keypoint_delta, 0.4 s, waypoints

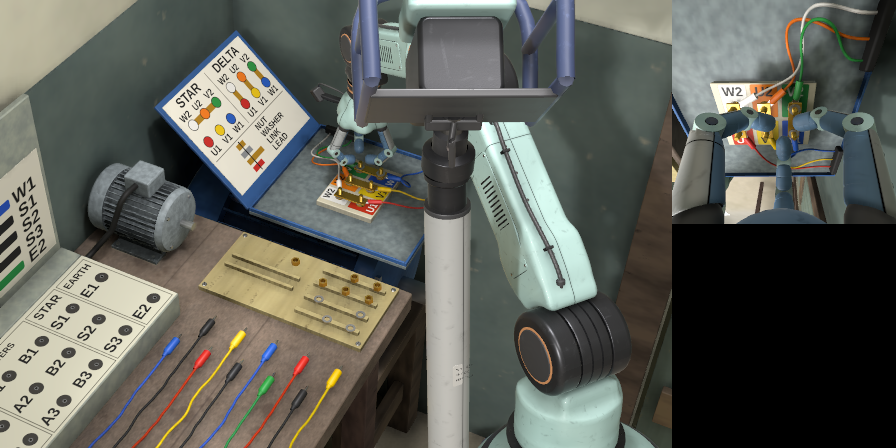R 63 1291 1587, -2 100 1, 84 1 54, 22, tips 0 -19 132, 17 10 133, -16 9 132. Base. Camera 1344, 1 67 74, 100 -2 0

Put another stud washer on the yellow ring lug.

R475475340497499497506500500t500500500i500500500m499500500
